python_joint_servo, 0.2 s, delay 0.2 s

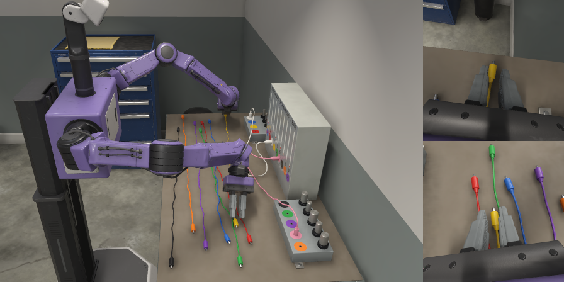R joints 101 28 60 80 -51 -134 2, 553 -299 886, -9 -71 -70, -99 -4 17, 20. L joints 119 27 19 73 -63 -82 -35, 604 483 889, 4 70 -71, 100 -6 0, 20. Torso joints 700. Base. Camera 382 -1207 1684, 8 87 -50, 100 -8 2
right.servo_j([1.763, 0.484, 1.046, 1.395, -0.891, -2.343, 0.033])
right.gripper.move(0.020)
left.servo_j([2.074, 0.472, 0.336, 1.270, -1.098, -1.435, -0.615])
left.gripper.move(0.020)
torso.move(0.700)
base.move(0.000, 0.000, 0.000)

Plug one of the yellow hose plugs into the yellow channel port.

right.servo_j([1.700, 0.470, 1.078, 1.325, -0.921, -2.354, -0.018])
left.servo_j([2.050, 0.483, 0.327, 1.253, -1.124, -1.401, -0.628])
